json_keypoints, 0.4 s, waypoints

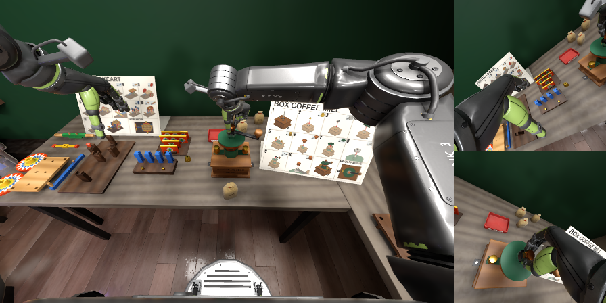R 545 -10 219, 0 0 -100, 94 -35 0, 16, tips 18 31 124, 24 61 125, 6 62 125, -10 40 60, -21 39 54. L 431 299 328, 0 0 -100, -100 0 0, 96, tips 15 12 123, 21 -106 124, 4 -106 125, -13 -107 122, -28 -104 102. Base. Head 0 47. Camera 103 3 558, 69 0 -73, 0 -100 0
{"right": {"points": [545.1, -10.0, 338.7, 528.5, -4.2, 218.6, 562.0, -16.7, 218.7], "thumb": [17.6, 30.5, 123.9], "index": [23.7, 60.6, 124.5], "middle": [6.4, 61.9, 124.8], "ring": [-9.7, 39.8, 59.6], "little": [-20.7, 39.2, 54.0]}, "left": {"points": [431.4, 299.3, 448.2, 373.2, 299.1, 328.3, 489.2, 299.1, 328.2], "thumb": [15.1, 12.0, 123.1], "index": [21.1, -105.7, 124.2], "middle": [4.0, -106.2, 125.3], "ring": [-12.5, -106.9, 121.5], "little": [-28.1, -104.4, 102.2]}, "base": [0.0, 0.0, 0.000], "head": [0.004, 0.813]}

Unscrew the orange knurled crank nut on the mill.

{"right": {"points": [545.2, -11.1, 339.3, 536.5, -16.5, 219.3, 554.6, -6.5, 219.3], "thumb": [13.7, 45.6, 118.9], "index": [22.8, 54.3, 122.9], "middle": [6.1, 55.2, 121.8], "ring": [-9.9, 40.8, 57.1], "little": [-20.9, 40.3, 51.6]}, "left": {"points": [431.3, 299.5, 447.4, 373.2, 299.4, 327.5, 489.2, 299.6, 327.4]}, "base": [0.1, -0.4, 0.000]}
